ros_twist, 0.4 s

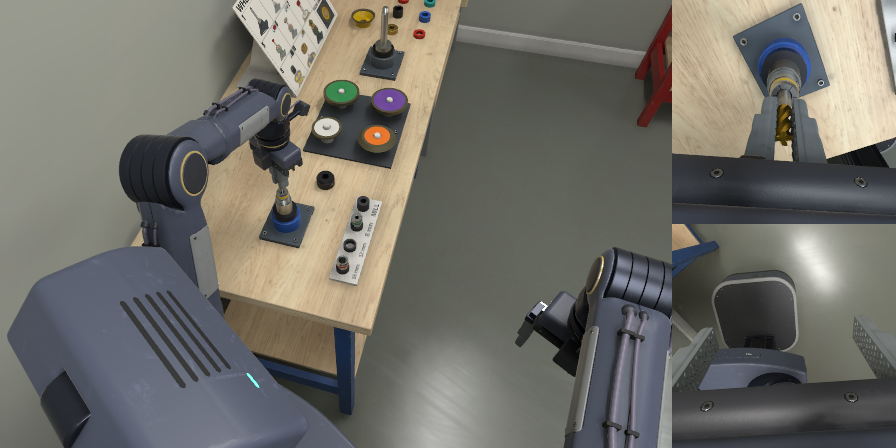R 401 -194 327, 0 0 -100, 0 -100 0, 110. L 437 449 163, 0 0 -100, 0 -100 0, 11. Base. Camera 15 -172 1030, 40 42 -81, 71 -71 -3

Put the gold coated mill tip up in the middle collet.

right_twist: {linear: {x: 0.000, y: 0.000, z: 0.000}, angular: {x: 0.00, y: 0.00, z: 0.00}}
right_gripper: {position: 0.110}
left_twist: {linear: {x: 0.000, y: 0.000, z: -0.021}, angular: {x: 0.00, y: 0.00, z: 0.00}}
left_gripper: {position: 0.024}
cmd_vel: {linear: {x: 0.000, y: 0.000}, angular: {z: 0.000}}
